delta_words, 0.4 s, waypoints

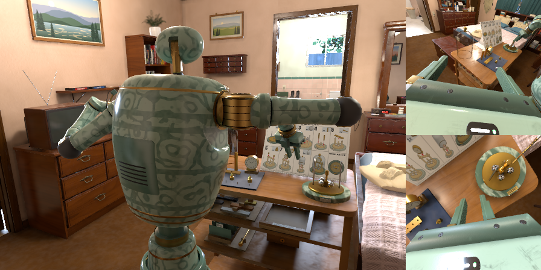R 388 367 1140, 33 90 29, 67 -1 -74, 30. L -338 205 1384, 92 26 29, 27 11 -96, 110. Base. Camera 537, -1 23 97, 100 2 0

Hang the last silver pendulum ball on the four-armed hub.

R left 145 down 38 away 44 tipnear 3 ccw 25 tipleft 3 L right 0 B500500500
